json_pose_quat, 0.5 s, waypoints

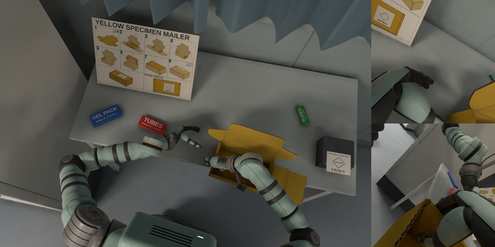R 431 -22 849, 8 14 -99, -8 99 13, 29, tips 13 19 104, 18 60 105, 3 60 105. L 506 73 883, 20 -93 -32, -81 -34 48, 81, tips 13 9 104, 18 -87 105, 4 -88 105. Base. Camera 130 -23 2070, 33 13 -94, 37 -93 0
{"right": {"position": [0.431, -0.022, 0.849], "rotation": [0.041, -0.036, 0.996, 0.067], "gripper": 0.029, "thumb": [0.013, 0.019, 0.104], "index": [0.018, 0.060, 0.105], "middle": [0.003, 0.060, 0.105]}, "left": {"position": [0.506, 0.073, 0.883], "rotation": [0.471, 0.743, -0.327, 0.344], "gripper": 0.081, "thumb": [0.013, 0.009, 0.104], "index": [0.018, -0.087, 0.105], "middle": [0.004, -0.088, 0.105]}, "base": [0.000, 0.000, 0.000]}

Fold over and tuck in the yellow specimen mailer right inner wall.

{"right": {"position": [0.430, -0.028, 0.901], "rotation": [0.047, -0.035, 0.996, 0.060], "gripper": 0.034, "thumb": [0.013, 0.016, 0.104], "index": [0.018, 0.062, 0.105], "middle": [0.003, 0.062, 0.105]}, "left": {"position": [0.485, 0.068, 0.900], "rotation": [0.419, 0.721, -0.456, 0.310], "gripper": 0.079, "thumb": [0.013, 0.007, 0.104], "index": [0.018, -0.086, 0.106], "middle": [0.004, -0.086, 0.105]}}
